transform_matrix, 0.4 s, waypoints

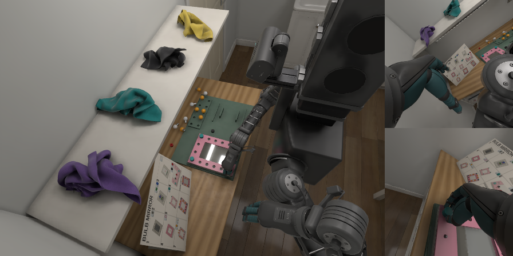R 251 68 54, -1 0 -100, 31 95 0, 15, tips 7 33 123, 24 62 124, 6 64 125, -10 42 57. L 72 374 574, 0 0 -100, -100 0 0, 96, tips 15 12 123, 21 -106 124, 4 -106 125, -13 -107 122. Base. Camera 159 537 1250, 28 -47 -84, -93 -36 -11
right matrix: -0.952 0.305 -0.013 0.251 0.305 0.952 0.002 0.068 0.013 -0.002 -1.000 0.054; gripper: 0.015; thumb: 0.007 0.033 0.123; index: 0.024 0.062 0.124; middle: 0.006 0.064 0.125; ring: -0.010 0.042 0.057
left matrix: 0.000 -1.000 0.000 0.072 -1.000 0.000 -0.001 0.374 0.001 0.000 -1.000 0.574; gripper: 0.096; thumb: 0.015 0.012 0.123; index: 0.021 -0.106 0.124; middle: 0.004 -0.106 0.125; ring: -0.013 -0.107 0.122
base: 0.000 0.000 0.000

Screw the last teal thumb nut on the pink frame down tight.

right matrix: -0.520 0.854 -0.002 0.252 0.854 0.520 0.004 0.069 0.004 0.000 -1.000 0.055; gripper: 0.000; thumb: 0.025 0.058 0.113; index: 0.022 0.052 0.121; middle: 0.005 0.050 0.119; ring: -0.010 0.042 0.056
left matrix: 0.000 -1.000 0.000 0.072 -1.000 0.000 0.000 0.374 0.000 0.000 -1.000 0.574
base: 0.000 -0.001 0.000
